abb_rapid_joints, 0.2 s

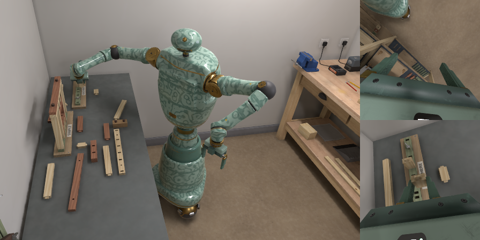R joints 54 78 -52 82 102 -136 -5, 353 -668 961, -36 -51 -78, -81 58 0, 31. L joints -3 116 -22 129 106 -57 51, 310 422 928, 0 0 -100, 1 100 0, 110. Torso joints 326. Base. Camera 1326 963 2021, -64 -49 -60, -65 76 7
T_ROB_R: MoveAbsJ [54.0,78.3,-52.5,82.4,102.4,-136.0,-4.5], vmax, fine, tool0;
T_ROB_R: g_MoveTo 31.0;
T_ROB_L: MoveAbsJ [-3.0,116.1,-21.8,129.5,106.2,-57.0,51.4], vmax, fine, tool0;
T_ROB_L: g_MoveTo 110.0;
Set_torso [325.8];
Set_base [0.0,0.0,0.0];

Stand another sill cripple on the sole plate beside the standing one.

T_ROB_R: MoveAbsJ [54.5,72.9,-53.4,72.1,90.0,-136.0,-10.5], vmax, fine, tool0;
T_ROB_R: g_MoveTo 0.1;
T_ROB_L: MoveAbsJ [-3.0,116.1,-21.8,129.5,106.2,-57.0,51.3], vmax, fine, tool0;
Set_base [0.0,0.1,0.0];
